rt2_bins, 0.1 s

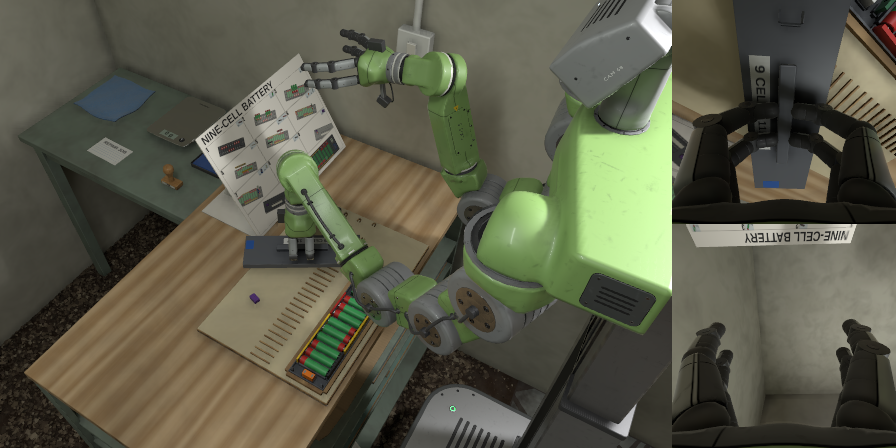R 612 -182 458, 98 0 -18, 0 100 0, 126, tips 18 -74 147, 18 74 147, -18 74 147, -18 -74 147. L 568 17 71, 1 0 -100, -56 83 -1, 10, tips 18 14 130, 18 -12 130, -18 -13 130, -18 13 130. Base. Camera 51 703 1120, 35 -57 -75, -85 -52 0

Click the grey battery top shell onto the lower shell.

0 128 128 128 128 128 128 0 128 128 128 128 128 128 128 128 128 128 128 128 119 135 128 128 127 94 255 128 128 128 128 128 128 128 128 128 128 128 128 128 128 128
